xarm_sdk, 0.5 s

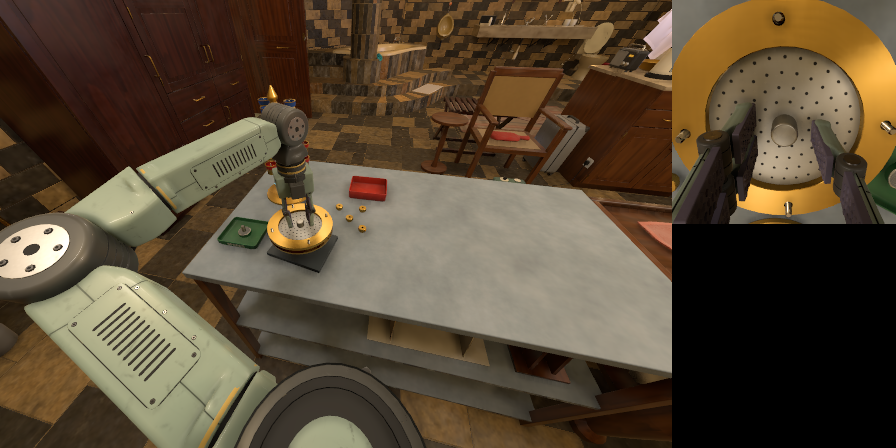R 688 69 117, 0 0 -100, -29 96 0, 41. Base. Head -3 44. Camera 238 -4 524, 72 -4 -69, -5 -100 0
arm.set_servo_cartesian([687.6, 69.0, 116.5, -179.8, -0.2, -163.3])
arm.set_gripper_position(289)
base.move(0.0, 0.0, 0.0)
head.move(-3.1, 43.9)

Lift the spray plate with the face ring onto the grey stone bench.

arm.set_servo_cartesian([687.5, 69.3, 110.2, -179.8, -0.2, -163.3])
arm.set_gripper_position(6)
base.move(0.0, -0.1, 0.0)
head.move(-3.2, 43.9)
